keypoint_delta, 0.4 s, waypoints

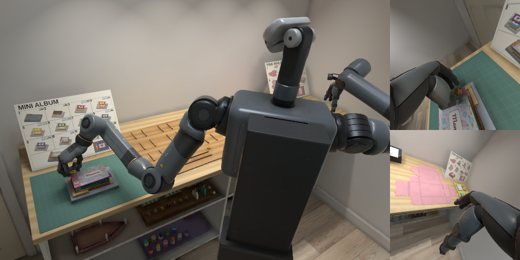R 653 509 1123, 0 100 0, 22 0 98, 96, tips 17 -13 122, 29 106 123, 6 107 125, -18 107 121. L -449 761 867, 0 100 2, 78 -1 62, 24, tips 17 -27 123, 25 -67 125, 6 -67 124, -13 -40 67. Base. Camera 847, 4 52 85, 100 -7 0

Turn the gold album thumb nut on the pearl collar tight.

R500500500 L500500502475499507528499489t500497500i500505500m500505500r500500500 B500500500
